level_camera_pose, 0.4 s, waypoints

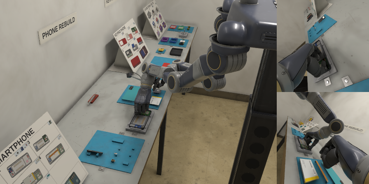R 104 757 1371, -51 69 -51, -49 -72 -49, 0, tips 21 44 80, 18 48 124, 6 43 74, -10 41 66, -22 39 60. L 24 828 1229, -1 100 -4, 30 4 95, 4, tips 18 -33 107, 18 -61 108, 7 -44 72, -10 -41 64, -21 -39 59. Base. Camera 849, 1 49 87, 100 -2 0
R526689593449569449451428451000t500500500i500500500m500500500r500500500l500500500 L506707557499600496530504595004t500500500i500500500m500500500r500500500l500500500 B500500500

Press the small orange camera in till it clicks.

Rt500500501i499501501r500499501l500500501 L506706557499600496530504595004m500500502r500501502 B500499500
